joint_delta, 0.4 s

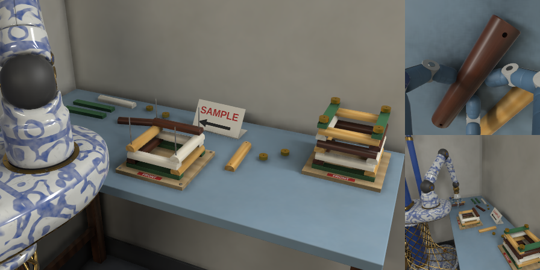R joints -57 38 -5 128 12 15 -60, 269 279 809, -1 0 -100, -20 98 0, 33, tips 0 -27 133, 19 13 132, -20 13 131. Torso joints 563. Base. Camera -430 -826 1463, 70 55 -46, 61 -79 0

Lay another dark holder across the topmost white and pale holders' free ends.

R504374447542492586544485t500505498i498495498m502498499 B500500500
